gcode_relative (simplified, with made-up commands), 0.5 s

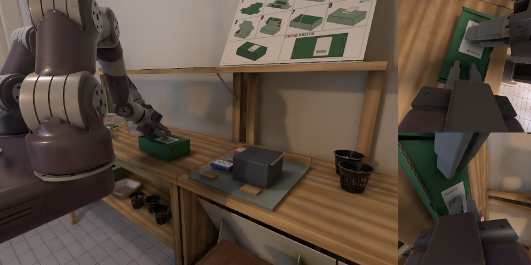R 502 91 881, 77 -3 -64, 64 -3 77, 13. L 506 170 877, 10 -60 -79, -99 -10 -5, 25. Base. Camera -79 -604 1134, 72 64 -27, 66 -75 -3

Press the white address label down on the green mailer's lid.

T1 G91 G1 X11.4 Y21.1 Z12.9 A0.0 B0.0 C0.0 S14.2
T2 G91 G1 X-0.4 Y-0.1 Z0.3 A0.0 B0.0 C0.0 S25.0
